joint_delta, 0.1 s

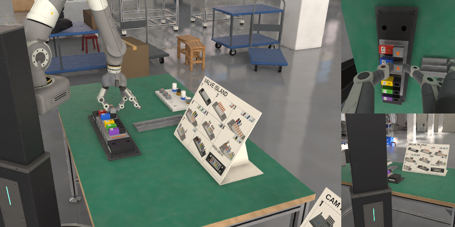R joints 15 31 -9 133 10 27 1, 392 -130 104, -7 7 -99, 68 -72 -10, 20, tips 0 -23 176, 30 122 159, 0 20 177, -30 118 163. Torso joints 865. Base. Camera -970 -951 809, 84 33 -42, 37 -93 0

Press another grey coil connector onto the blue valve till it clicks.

R500497501505504489502484t500528486i500492506m500458476r500494505
